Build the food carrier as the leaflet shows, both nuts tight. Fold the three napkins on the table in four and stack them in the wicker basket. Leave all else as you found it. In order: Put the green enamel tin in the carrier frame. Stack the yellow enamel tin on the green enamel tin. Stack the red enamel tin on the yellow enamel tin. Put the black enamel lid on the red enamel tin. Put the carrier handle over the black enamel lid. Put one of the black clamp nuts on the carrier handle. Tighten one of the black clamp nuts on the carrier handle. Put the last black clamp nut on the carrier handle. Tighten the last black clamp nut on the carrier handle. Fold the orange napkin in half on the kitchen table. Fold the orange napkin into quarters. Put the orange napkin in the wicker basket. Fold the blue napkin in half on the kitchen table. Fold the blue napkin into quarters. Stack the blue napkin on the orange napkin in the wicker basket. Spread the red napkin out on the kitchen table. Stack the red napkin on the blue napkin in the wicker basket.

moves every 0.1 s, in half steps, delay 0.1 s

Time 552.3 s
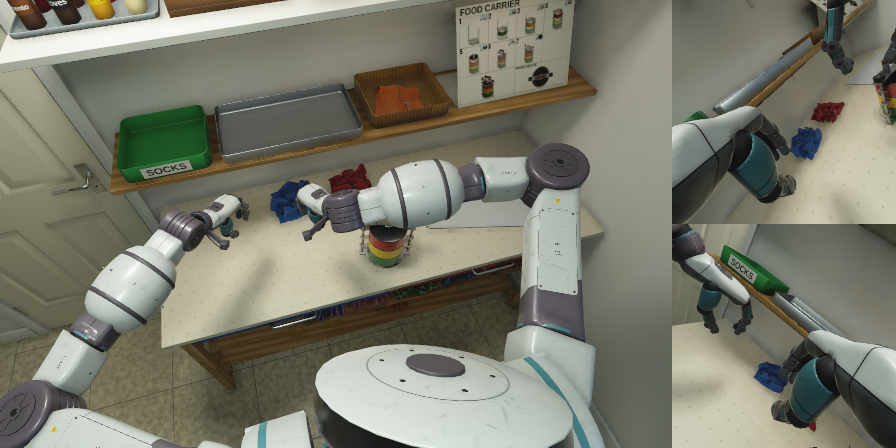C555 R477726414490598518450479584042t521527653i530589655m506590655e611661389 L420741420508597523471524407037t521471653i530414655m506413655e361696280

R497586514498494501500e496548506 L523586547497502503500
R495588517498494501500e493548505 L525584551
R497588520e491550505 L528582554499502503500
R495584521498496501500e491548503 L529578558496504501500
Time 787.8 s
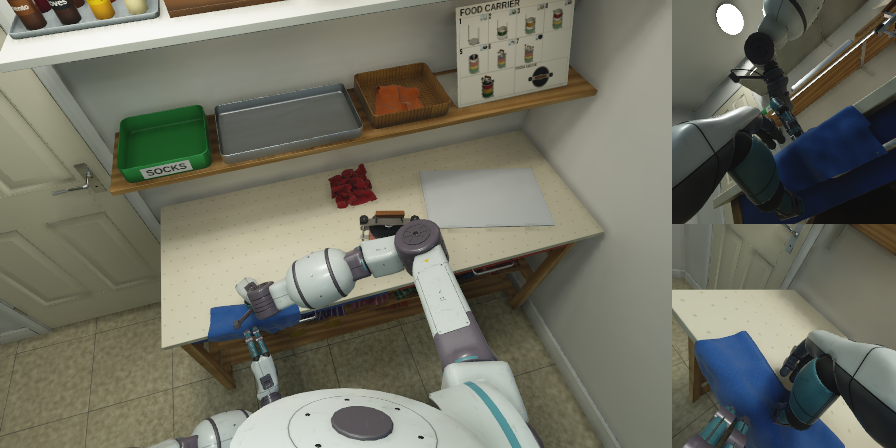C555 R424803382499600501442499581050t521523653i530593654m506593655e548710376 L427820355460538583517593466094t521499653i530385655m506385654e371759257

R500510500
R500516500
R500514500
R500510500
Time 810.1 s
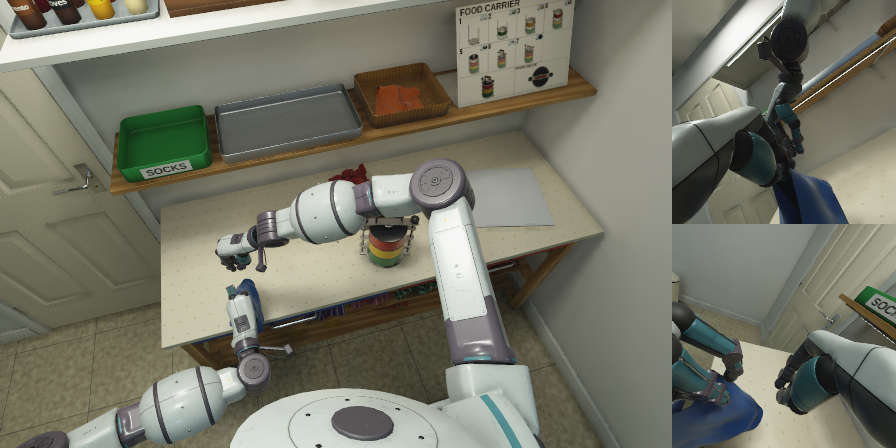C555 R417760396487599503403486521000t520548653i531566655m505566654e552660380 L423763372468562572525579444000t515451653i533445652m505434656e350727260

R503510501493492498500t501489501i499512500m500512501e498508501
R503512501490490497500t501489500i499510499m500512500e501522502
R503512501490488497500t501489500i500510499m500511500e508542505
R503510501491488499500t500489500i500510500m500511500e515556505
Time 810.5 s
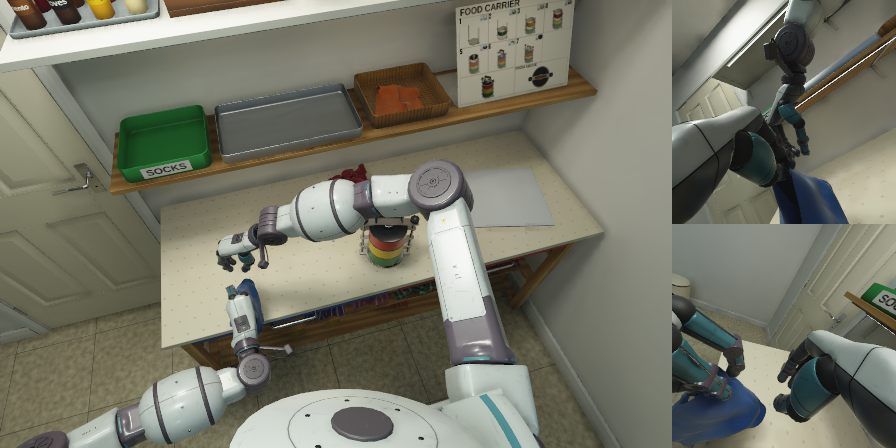C555 R418762395488599498402489516025t521535653i530581655m505581655e551662380 L423763372468562572525579444000t515451653i533445652m505434656e350726260

R504514501489488498500t500489500i500511500m500511500e515564505
R503510503489488500500t500488500i500511500m500511500
R502514499489488498500t500488500i500512500m500511500
R502512499490490497500t500488500i500511500m500511500
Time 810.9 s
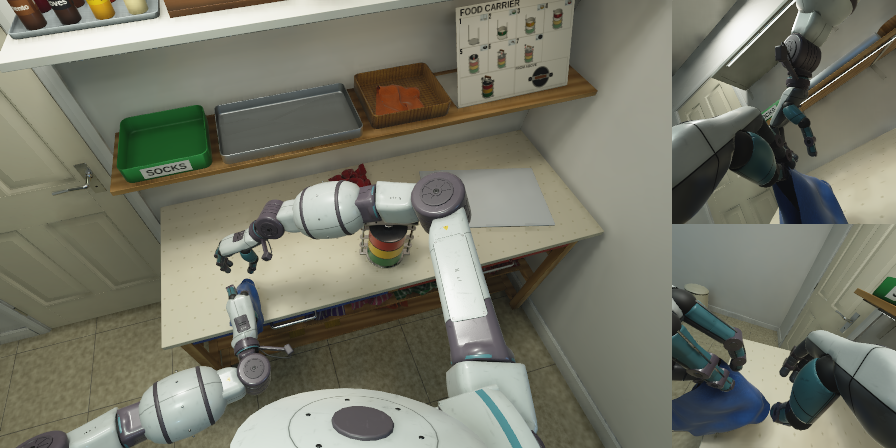C555 R419765396490599490401491508052t521522653i530594655m505594655e554674381 L423763372468562572525579444000t515451653i533445652m505434656e350727260

R501510502490490497500t500491500i500509500m500509500
R503514501491488499500
R502514499489488500500
R503512501490490497500
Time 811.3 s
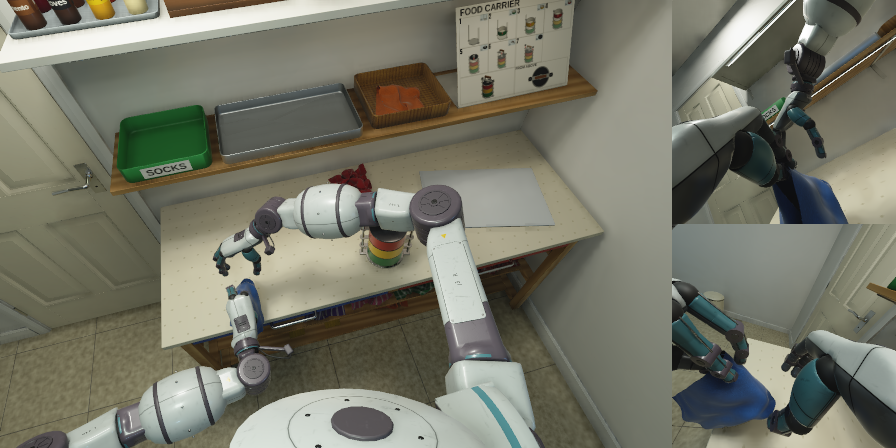C555 R419767395493598482400493501075t521510653i530606655m505606655e554684381 L423763371468562572525579444000t515451653i533445652m505434656e350727260

R503512501490490497500
R502512499490488497500
R502510499491490499500
R501508502493494498500
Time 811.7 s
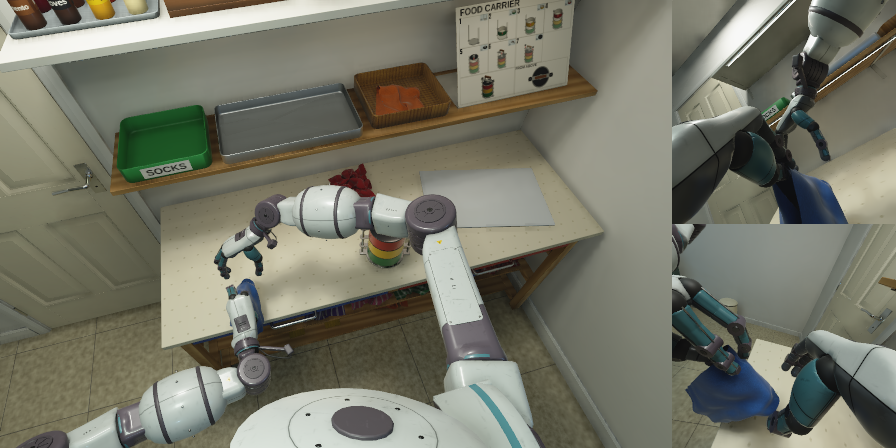C555 R420770395497597475400495493077t521510653i530606655m505606655e551692380 L423763372468562572525579444000t515451653i533445652m505434656e350727260

R503504501
hold
hold
hold
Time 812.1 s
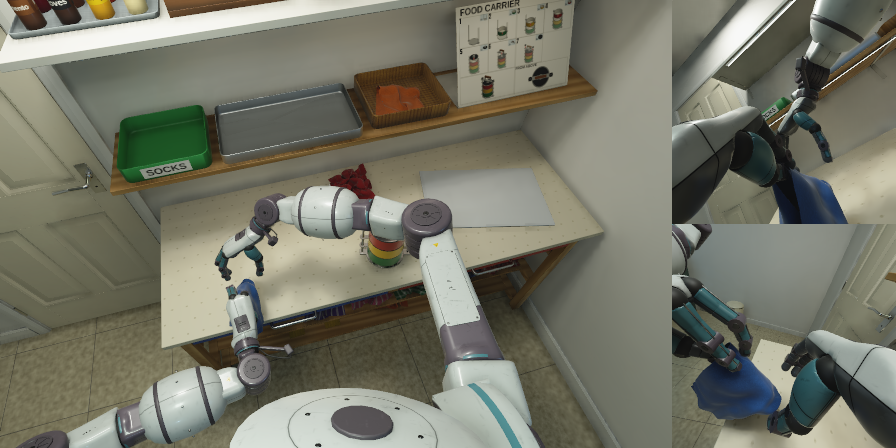C555 R420771395498596472401495490077t521510653i530606655m505606655e550694380 L423763372468562572525579444000t515451653i533445652m505434656e350727260

hold
hold
hold
hold
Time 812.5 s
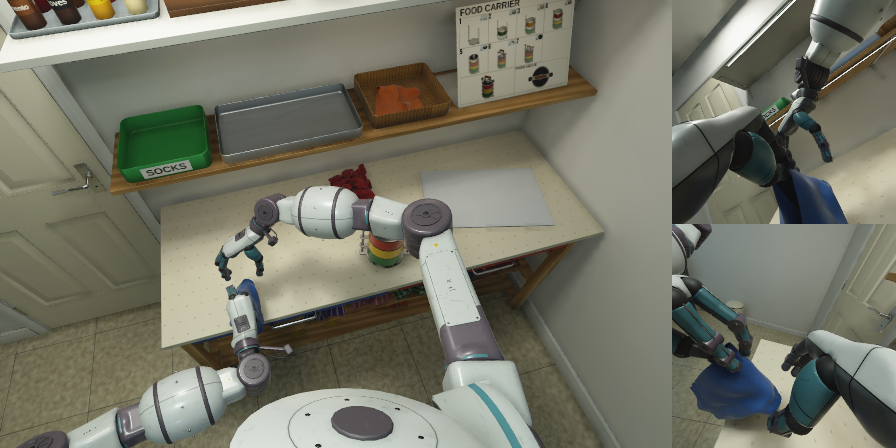C555 R420771395498596472401495490077t521510653i530606655m505606655e550694380 L423763372468562572525579444000t515451653i533445652m505434656e350727260

R499504498
R500510494
R500518489
R500522487e500504500
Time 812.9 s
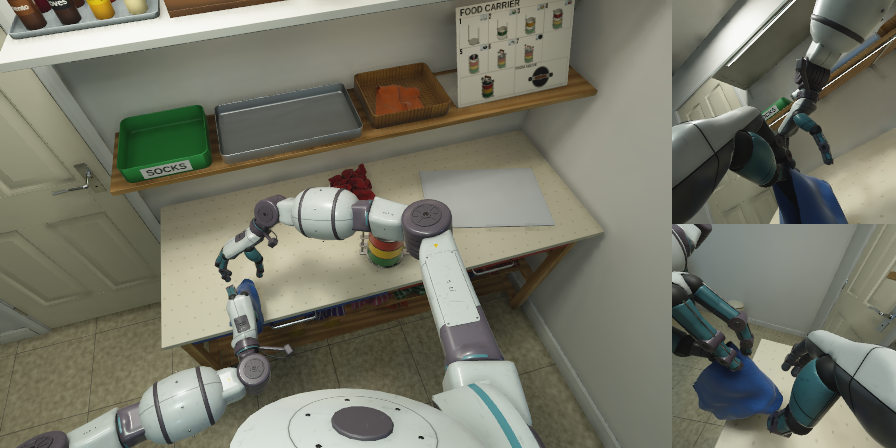C555 R420772394498596472401495490077t521510653i530606655m505606655e550694380 L423763372468562572525579444000t515451653i533445652m505434656e350727260

R502522487e499504498
R501520485e501506497
R501522485e501510497
R501524485e502512499
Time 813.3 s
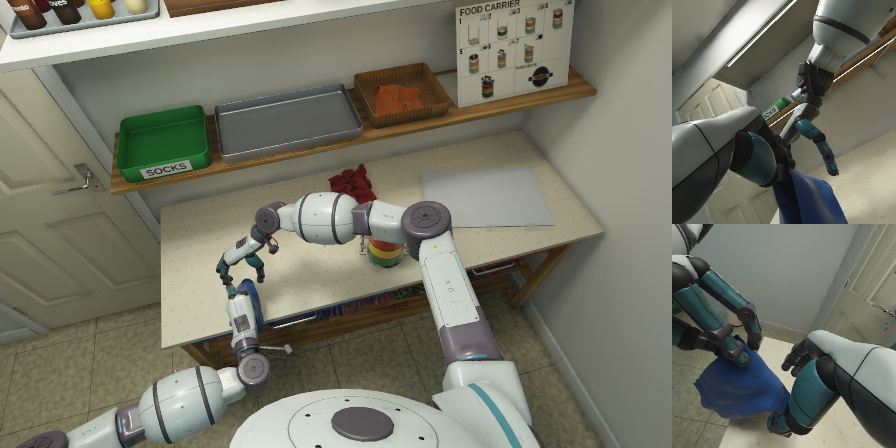C555 R420776391498596472401495490077t521510653i530606655m505606655e550696380 L423762372468561572525579444000t515451653i533445652m505434656e350726260

R500518489e502510499
R500512494e500506500
hold
hold
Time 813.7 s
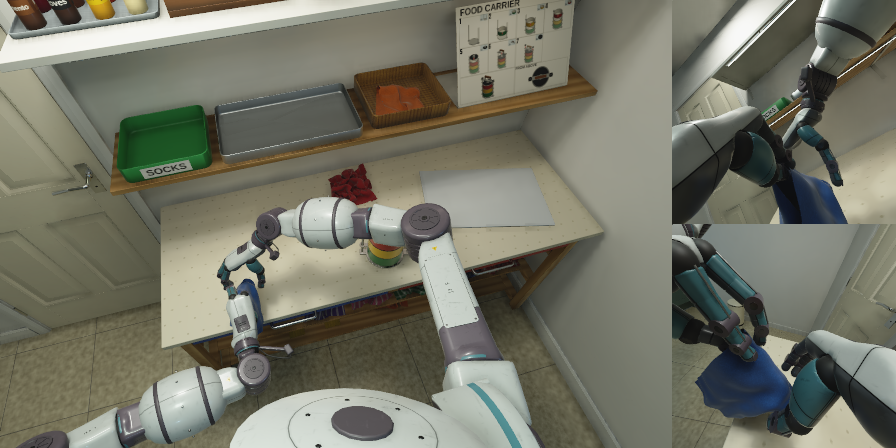C555 R420780389498596472401495490077t521510653i530606655m505606655e550698379 L423763372468562572525579444000t515451653i533445652m505434656e350727260

R500500500t500504500i500499500m500498500
Rt500508500i500495500m500495500
hold
Ri500495500m500495500
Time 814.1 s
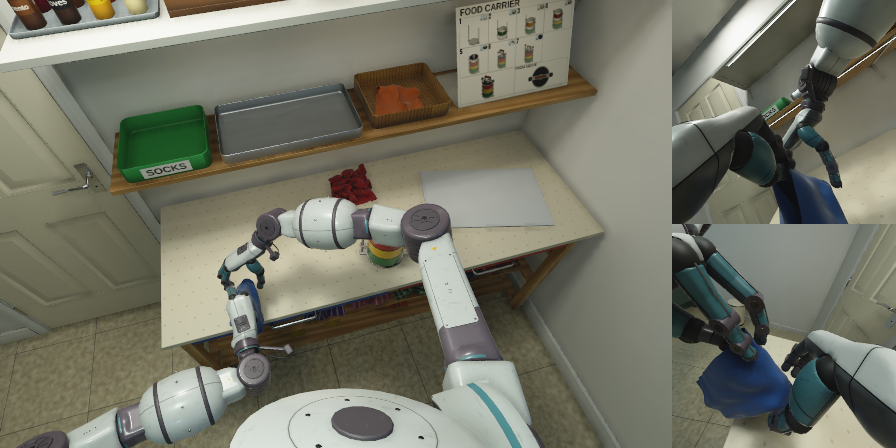C555 R420780389498596472401495490072t521513653i530605655m505605655e550698379 L423763372468562572525579444000t515451653i533445652m505434656e350727260

Rt500503500i500495500m500495500
Rt500503500i500495500m500495500
Rt500503500i500495500m500495500
Rt500503500i500495500m500495500
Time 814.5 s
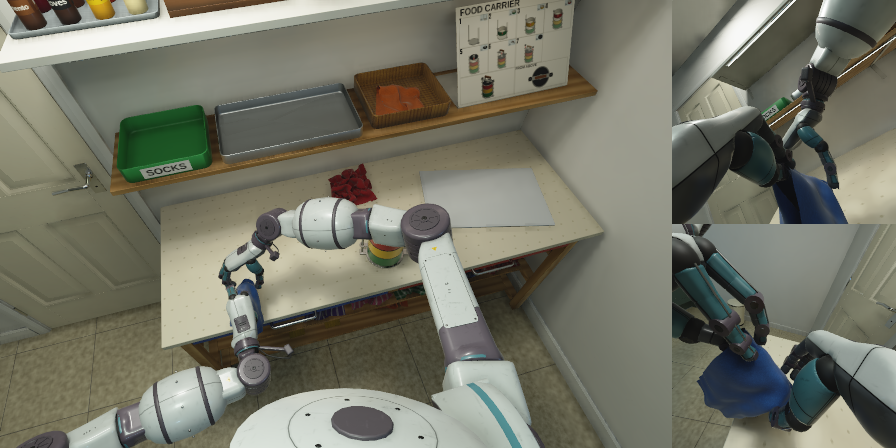C555 R420780389498596472401495490059t521519653i530598655m505598655e550698379 L423763372468562572525579444000t515451653i533445652m505434656e350727260

Rt500503500i500495500m500495500
Rt500504500i500495500m500495500
Rt500504500i500495500m500495500
Rt500504500i500495500m500495500
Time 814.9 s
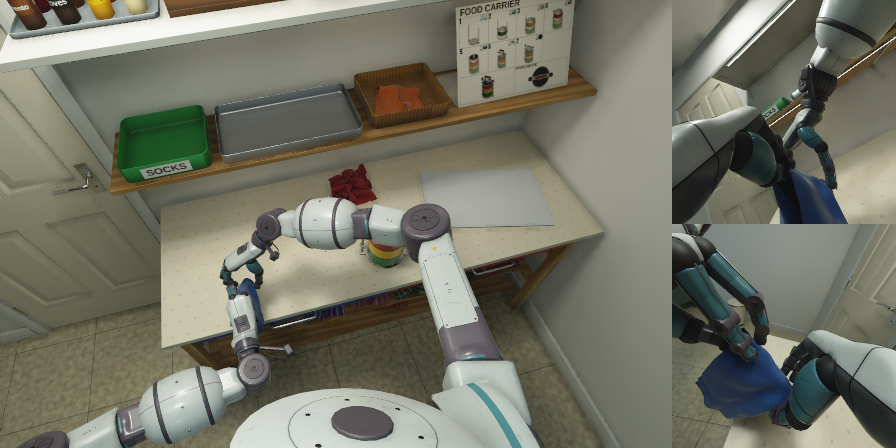C555 R420780389498596472401495490049t521523653i530592655m505591655e550698379 L423763372468562572525579444000t515451653i533445652m505434656e350727260

Rt500504500i500495500m500495500
Rt500504500i500495500m500495500
Rt500504500i500495500m500495500
Rt500504500i500495500m500495500
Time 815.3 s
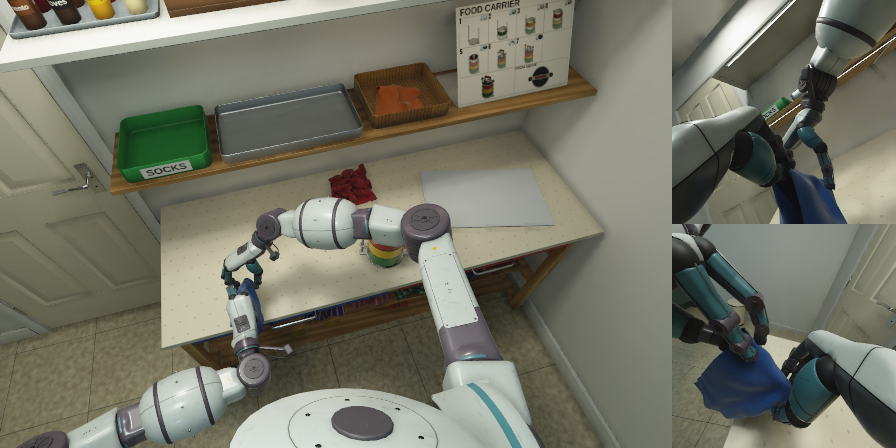C555 R420780389498596472401495490038t521527653i530586655m506585655e550698379 L423763372468562572525579444000t515451653i533445652m505434656e350727260

Rt500505500i500494500m500495500
Rt500505500i500494500m500495500
Rt500505500i500494500m500495500
Rt500505500i500494500m500495500
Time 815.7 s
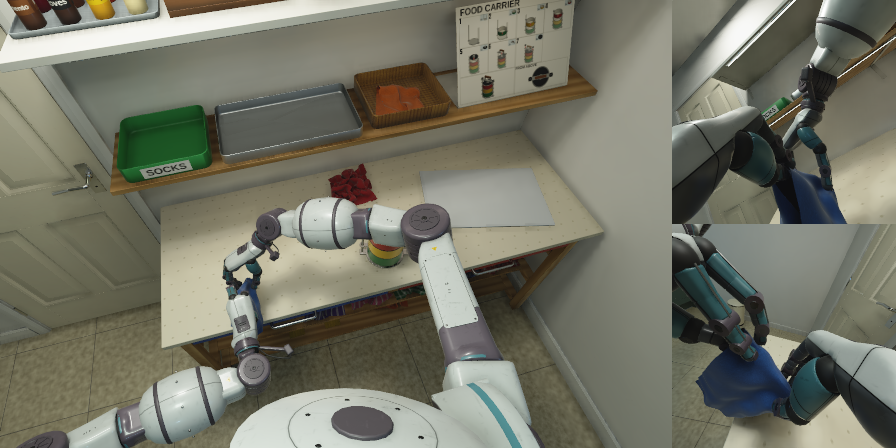C555 R420780389498596472401495490027t521532653i530579655m506579655e550698379 L423763372468562572525579444000t515451653i533445652m505434656e350727260

Rt500505500i500494500m500495500
Rt500505500i500494500m500494500
Rt500505500i500494500m500494500
Rt500505500i500494500m500494500
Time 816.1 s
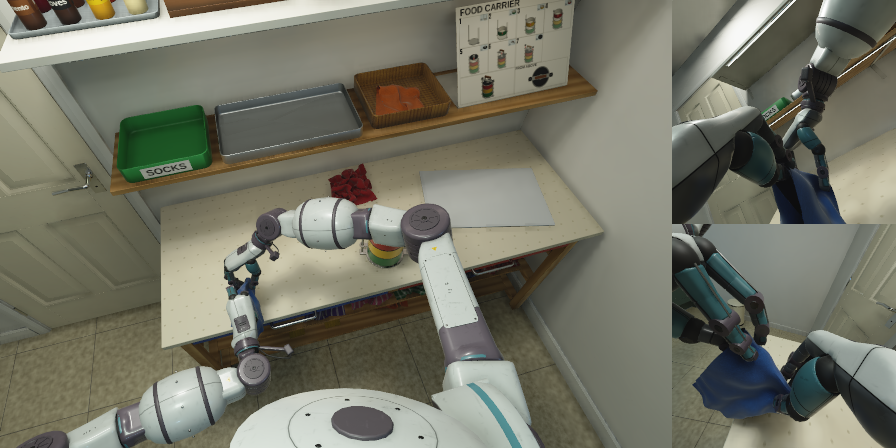C555 R420780389498596472401495490016t522537653i530573655m506574655e550698379 L423763372468562572525579444000t515451653i533445652m505434656e350727260

Rt500505500i500494500m500494500
Rt500505500i500493500m500494500
Rt500506500i500493499m500494500
Rt500506500m500494500
